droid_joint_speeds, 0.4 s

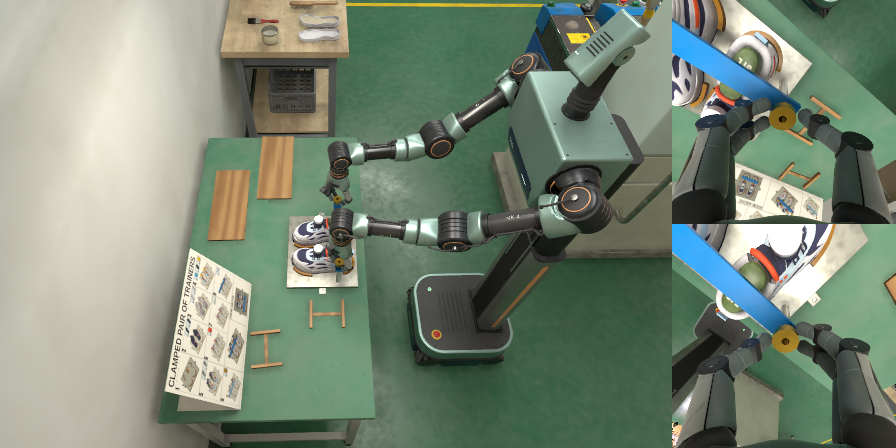R joints 45 -11 46 -8 -92 51, 630 -131 1019, 0 0 -100, 73 -69 0, 26, tips 0 -22 145, 12 21 147, -12 22 146. L joints 45 -11 45 -8 -91 -50, 631 125 1017, 0 0 -100, -53 85 0, 30, tips 0 24 145, 12 -22 146, -12 -23 146. Torso joints 928. Base. Camera 689 819 2323, -3 -54 -84, -100 3 2

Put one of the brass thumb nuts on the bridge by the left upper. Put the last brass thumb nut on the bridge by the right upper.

[0.00, 0.00, 0.01, -0.01, 0.00, -2.02, 0.78, 0.000, -0.003, 0.000, 0.000, 0.006, 0.001, 0.000, 0.000, 0.000, -0.01, -0.01, 0.02, -0.01, -0.01, 2.02, 0.76, 0.000, 0.000, 0.000, 0.000, 0.000, 0.000, 0.000, 0.000, 0.000, 0.000, 0.000, 0.000, 0.000]
